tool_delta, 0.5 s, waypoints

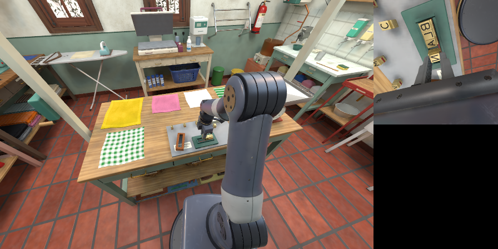R 103 610 466, -1 100 1, 25 1 -97, 19. Base. Camera 699, 0 74 67, 100 0 0

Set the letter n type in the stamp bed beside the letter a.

R504500507500500500493 B500500500
